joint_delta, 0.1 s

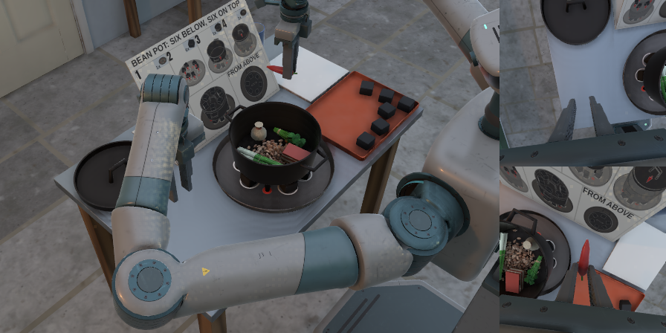R joints 106 29 -94 97 -77 92 -131, 610 -123 167, 0 -1 -100, 32 -95 1, 22. L joints 102 63 -83 114 103 -104 53, 514 364 184, 1 0 -100, -1 -100 0, 29. Torso joints 569. Base. Camera -74 797 1040, 45 -50 -74, -74 -67 0

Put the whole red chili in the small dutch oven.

R508436514527521491542499 B500500500
